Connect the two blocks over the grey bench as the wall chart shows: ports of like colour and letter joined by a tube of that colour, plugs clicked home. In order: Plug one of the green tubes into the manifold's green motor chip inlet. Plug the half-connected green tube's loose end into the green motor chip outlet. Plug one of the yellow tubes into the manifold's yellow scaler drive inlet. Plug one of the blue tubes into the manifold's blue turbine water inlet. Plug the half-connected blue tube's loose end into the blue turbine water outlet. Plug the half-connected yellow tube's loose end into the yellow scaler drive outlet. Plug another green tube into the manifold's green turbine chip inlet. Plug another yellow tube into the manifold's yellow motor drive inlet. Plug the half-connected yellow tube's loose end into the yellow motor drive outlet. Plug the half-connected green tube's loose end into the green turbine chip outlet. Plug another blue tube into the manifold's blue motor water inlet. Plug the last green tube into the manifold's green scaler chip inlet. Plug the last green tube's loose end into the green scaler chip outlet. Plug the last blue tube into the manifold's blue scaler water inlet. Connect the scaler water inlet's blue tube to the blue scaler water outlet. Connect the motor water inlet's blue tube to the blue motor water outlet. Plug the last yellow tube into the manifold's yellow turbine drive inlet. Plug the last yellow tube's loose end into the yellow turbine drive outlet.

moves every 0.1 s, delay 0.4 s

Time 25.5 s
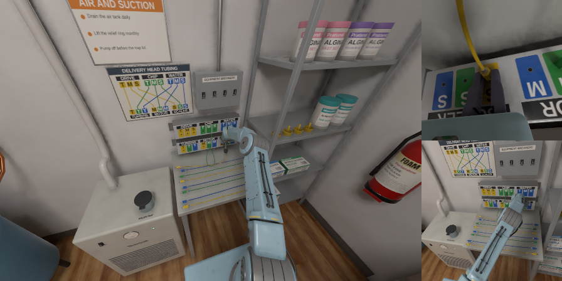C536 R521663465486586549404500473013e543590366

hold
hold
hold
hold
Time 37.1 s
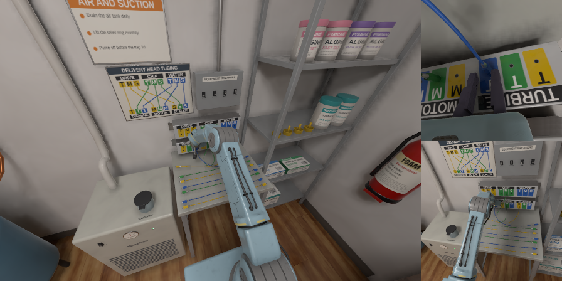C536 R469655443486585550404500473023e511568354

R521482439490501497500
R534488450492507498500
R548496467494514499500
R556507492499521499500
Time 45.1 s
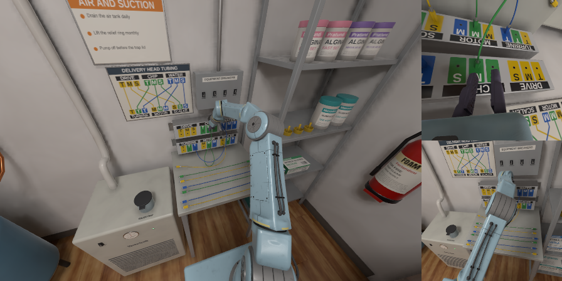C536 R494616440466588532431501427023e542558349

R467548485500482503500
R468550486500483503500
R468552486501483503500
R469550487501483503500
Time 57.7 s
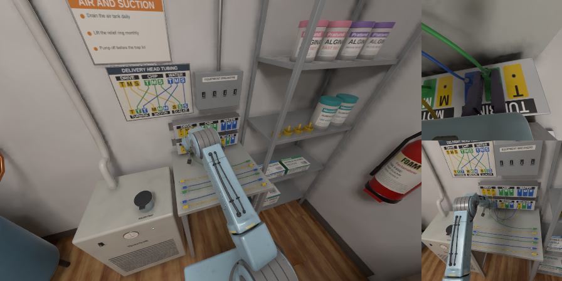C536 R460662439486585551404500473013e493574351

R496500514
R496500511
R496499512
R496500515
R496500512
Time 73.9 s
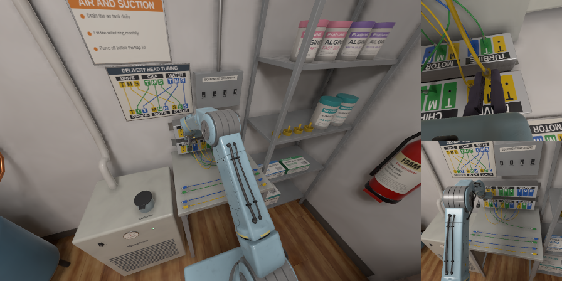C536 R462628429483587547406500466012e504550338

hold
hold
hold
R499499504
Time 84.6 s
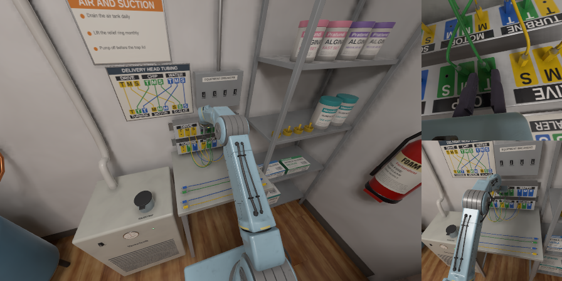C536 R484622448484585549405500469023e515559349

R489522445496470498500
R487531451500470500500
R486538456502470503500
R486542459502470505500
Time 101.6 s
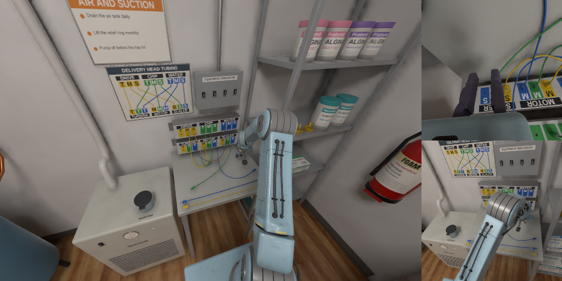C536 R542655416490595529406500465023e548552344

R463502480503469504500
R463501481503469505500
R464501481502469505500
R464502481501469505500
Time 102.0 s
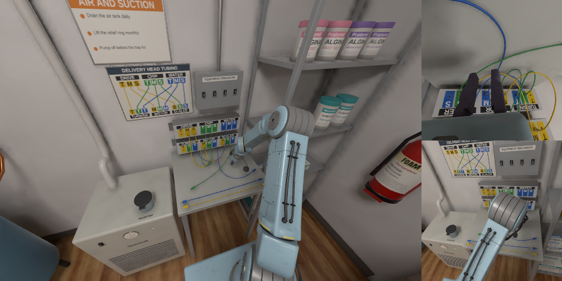C536 R529656402477594524428500430023e555547338

R464502481501470505500
R464502481501469505500
R464501481500469505500
R464502482499469505500
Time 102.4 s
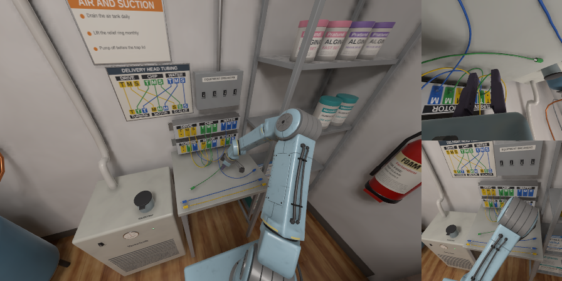C536 R513656394463592513467500405023e562551338

R465502482499470505500
R465503482498471505500
R465509482498472504500
R466516484498475504500
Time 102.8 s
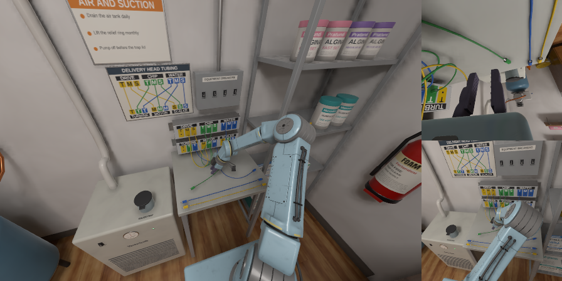C536 R498657386455589494514500401023e565558344

R474522489498486502500
R486525495499496501500
R494517498
hold
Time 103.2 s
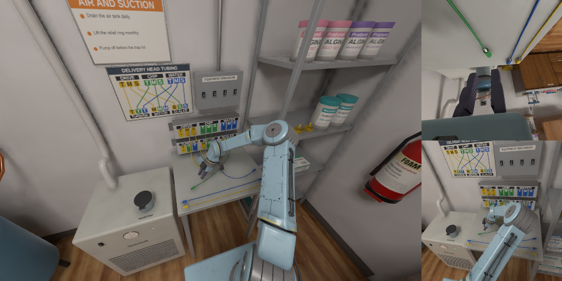C536 R482660378457586472554500416023e560568352

hold
hold
R494511494
R489521490
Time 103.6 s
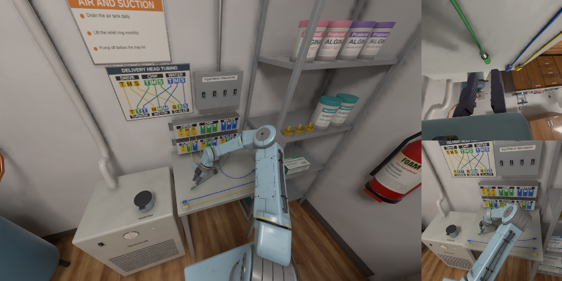C536 R477668376458585467561500421023e554577358

R490523491500499500500
R494518495500499500478
R497511498
hold
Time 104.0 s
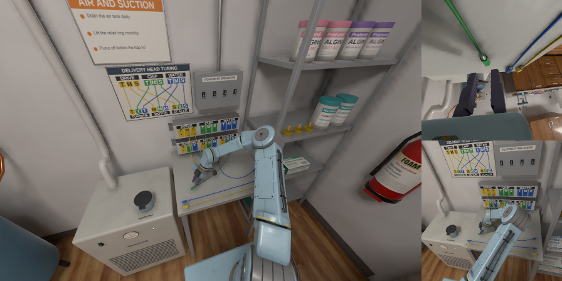C536 R475671374458585467561500421023e554578359

hold
hold
hold
R501498500
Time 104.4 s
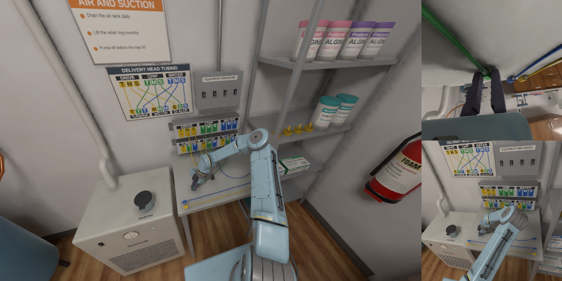C536 R473678373458585467562500421014e550583362

R503485503
R507471507501502499500
R511462515501509498500
R513459523501516498500
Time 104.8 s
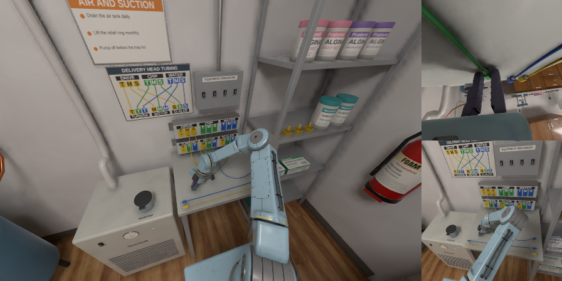C536 R473678373458585467562500421013e550583362

R516458531501524497500
R518459535501529496500
R519459538501530495500
R519458539501531495500
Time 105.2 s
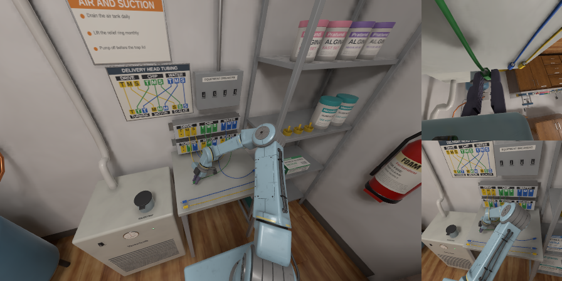C536 R476665377457586472554500416013e553575358

R518458539501531495500
R518458539500531495500
R518459539499531495500
R518459539499531495500
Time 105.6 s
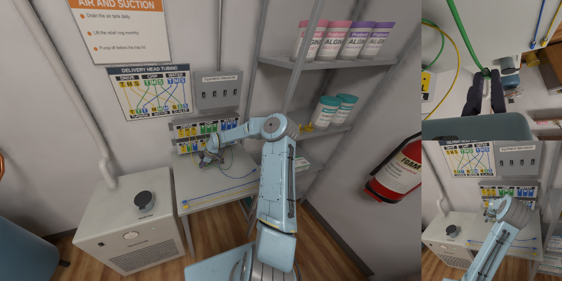C536 R484647393455589493514499401013e555559348

R519463540499531496500
R519470540499531498500
R519484541501531500500
R518498540503530502500
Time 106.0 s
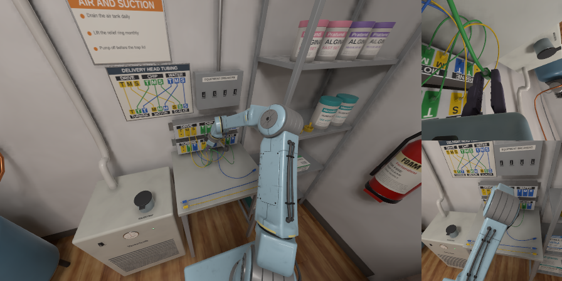C536 R492628409462592512467499405013e548548340

R518511540506530504500
R518519540508530505500
R514521539509527505500
R510519537508521503500
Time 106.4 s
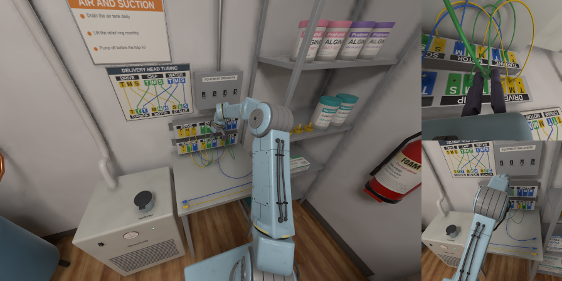C536 R501618426473592528428500430013e540545339

R503515532505512501500
R496510526502505500500
R496505516
hold
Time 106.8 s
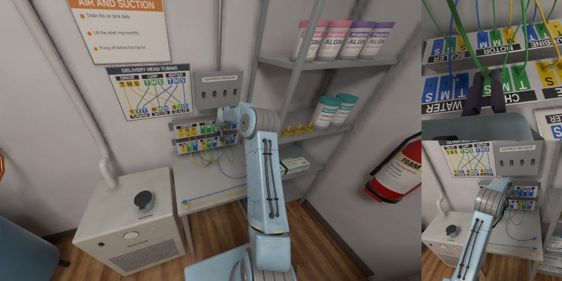C536 R508625445483586549405500468013e533553346

hold
hold
hold
hold
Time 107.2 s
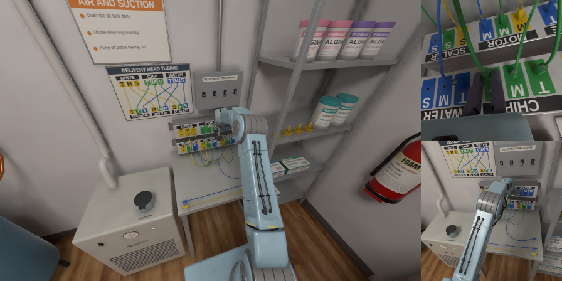C536 R507627453486585551404500473013e530559351

hold
hold
hold
R497501507
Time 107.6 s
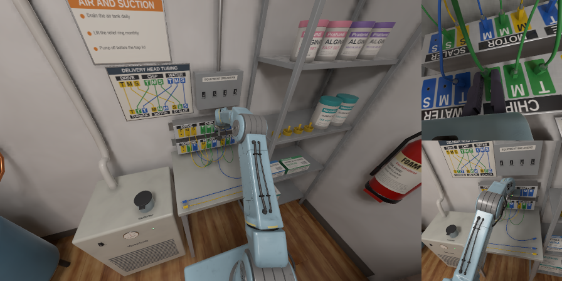C536 R507627453486585551404500472013e530559351

R494501513
R494502514
R497500510
R497499512
R495500515
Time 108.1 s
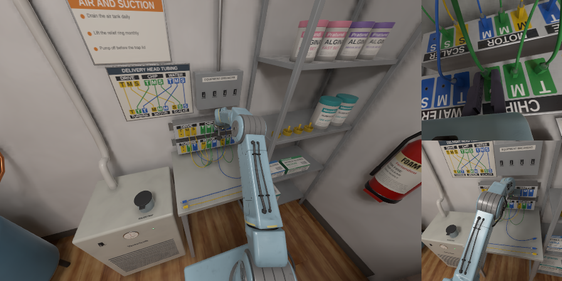C536 R506628455486585551404500472013e529562353

R496500513
hold
hold
R499500504
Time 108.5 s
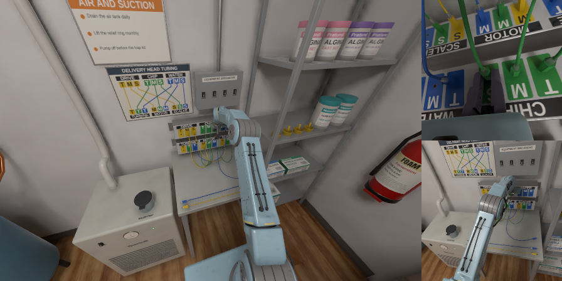C536 R505628459486586550404500473013e528566356

R499500501502499501510
R499500501502499501509
R499500501
hold
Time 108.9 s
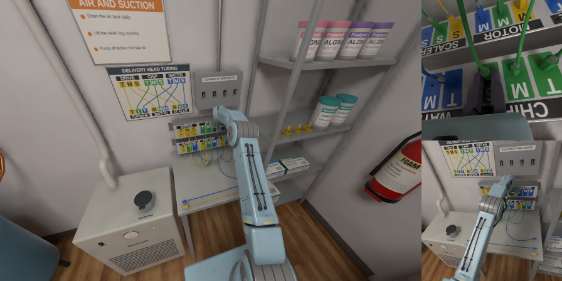C536 R505628460486586550404500473013e527568357

R501499499
R502488491500501499500
R506478480498504499500
R520480466494512499500
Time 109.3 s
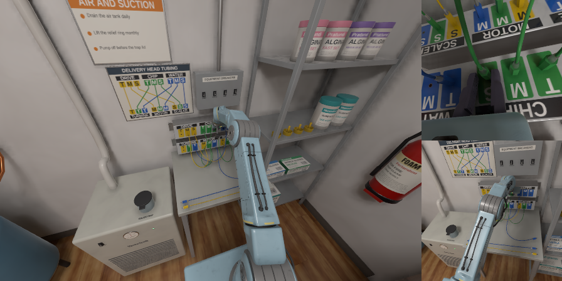C536 R504628460485585551404500472023e528568356

R534492457490521499500
R543501453489527499500
R545508452490529499500
R545518454493529500500
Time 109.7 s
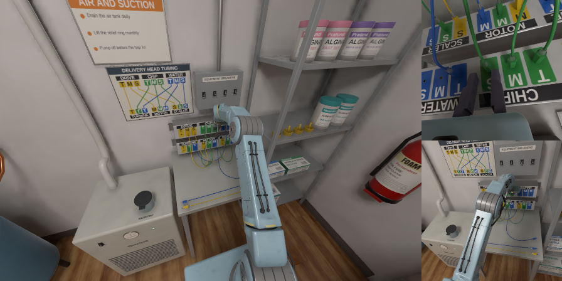C536 R507622454488586550403500477023e528562353

R544527457497529500500
R542534461501529499500
R540539463503528497500
R539541465504526497500
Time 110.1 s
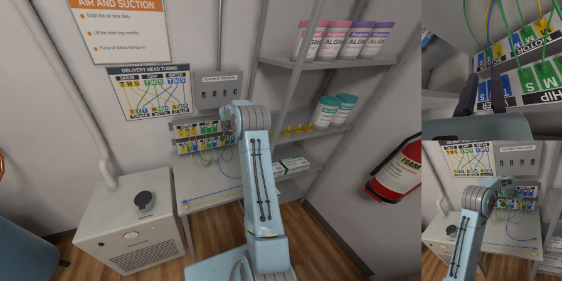C536 R527624431508592537402500521023e526545338

R540541464504526497500
R540540464503527496500
R539541464503527495500
R539540465503526495500
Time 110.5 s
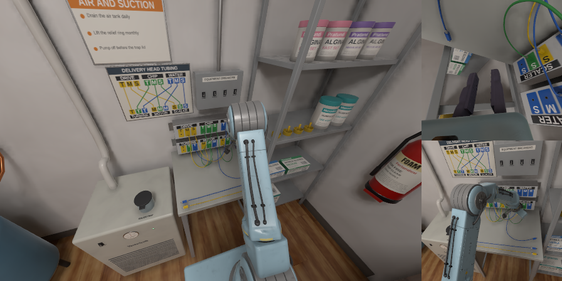C536 R542638417523591535416500555023e522543335

R538538466502525495500
R532531472501521496500
R522523480501515497500
R512512488501508498500
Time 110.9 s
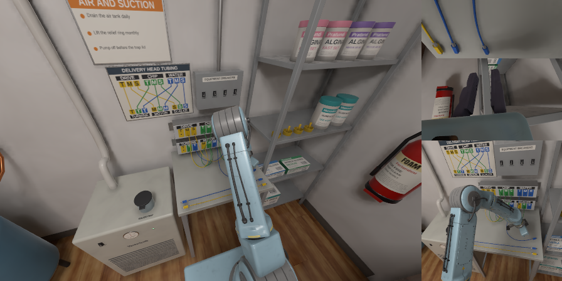C536 R561658400542587526448500585023e510552342

R504504496500503499500
hold
hold
R506511504
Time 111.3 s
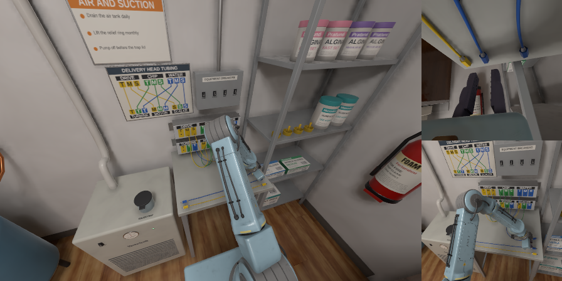C536 R571668391550585517469500595023e506561348

R511520507
R510522506
R505518502500500500478
R502510501
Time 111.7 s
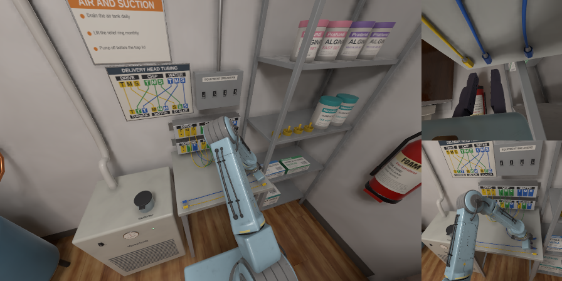C536 R572669391551585516470500595023e507564350

hold
hold
hold
hold
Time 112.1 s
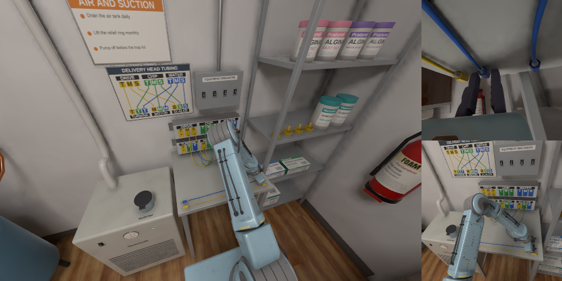C536 R575677393551585516470500595015e509569354

R500498500
R500484501
R498471504500497501500
R491471518499488503500
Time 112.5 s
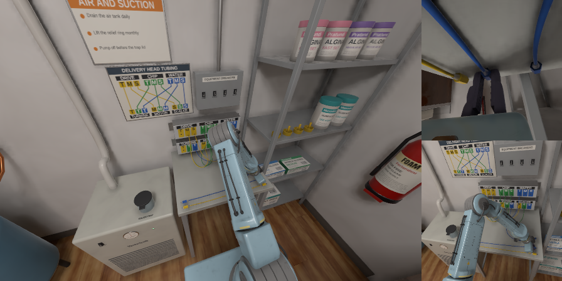C536 R575677393551585516470500595013e509570355

R485478533498479504500
R480485543497473505500
R477488547497470505500
R477489548496469505500
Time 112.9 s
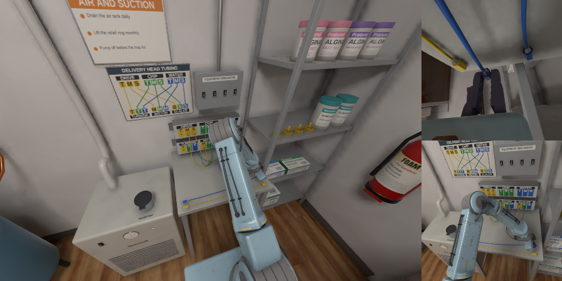C536 R575669394549585518466500594013e510565352

R477489549496468505500
R478490548496468504500
R478491547496468503500
R478493547498468502500
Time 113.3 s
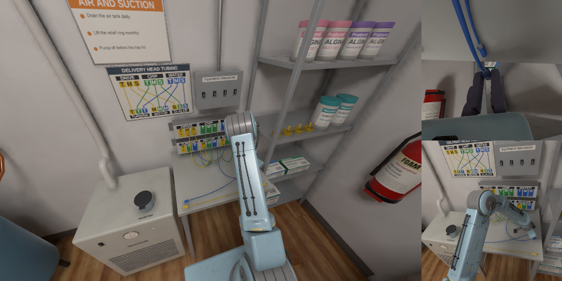C536 R566662413533589531431501573013e522557349

R479497544501468501500
R480503541506469501500
R482508537510470501500
R484510535511474501500
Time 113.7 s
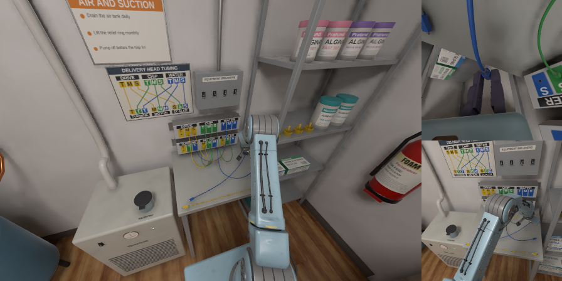C536 R556658433513593535406501533013e541560351

R485510533510479502500
R487509530507487502500
R491508526
R494505516
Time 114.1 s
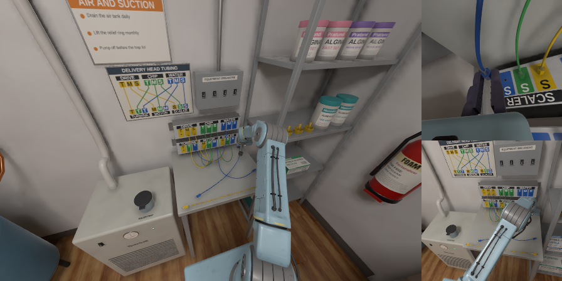C536 R548659451495589545401500488013e554572356

hold
R501500500
hold
R499501501
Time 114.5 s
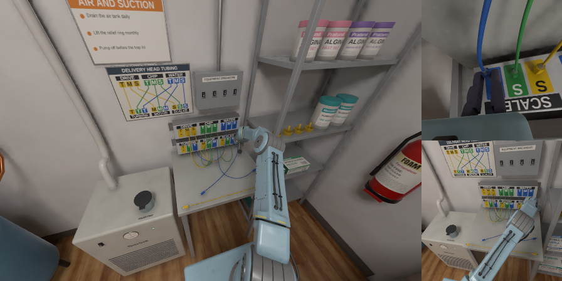C536 R544662463485585551404500472013e558587361

R497501506
R494501511
R494501511
R496501510
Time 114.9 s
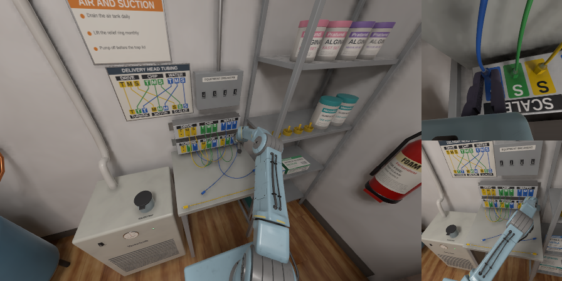C536 R544662463486585551404500473013e557588362

R497500512
R495501514
R496501512
hold
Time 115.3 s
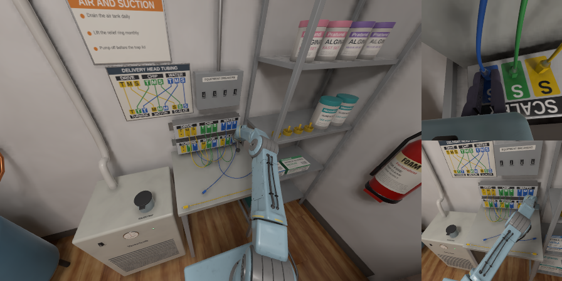C536 R542663467486585551404500473013e554593364

hold
R498500504
R499500501502499500510
R499500501502499500509
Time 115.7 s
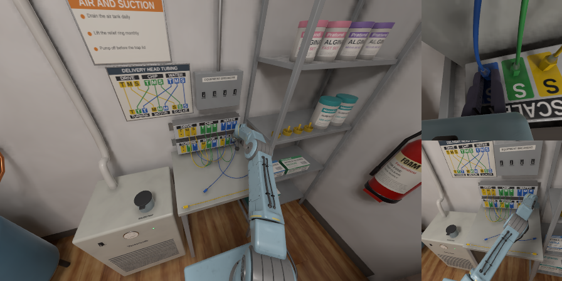C536 R541663471486586549404500473013e551599367

hold
R500500500
R500497498
R500487490
